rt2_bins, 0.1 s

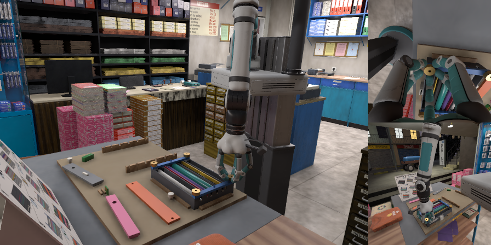R 283 370 79, 0 0 -100, 89 -46 0, 28, tips 0 -23 147, 21 -7 146, 12 17 146, -14 18 147, -22 -8 146. Base. Camera 689 1080 485, -30 -91 -27, -95 31 2

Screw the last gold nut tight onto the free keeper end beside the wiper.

0 127 128 128 128 128 168 208 128 128 128 128 128 129 128 128 128 128 128 128 128 128 128 128 128 128
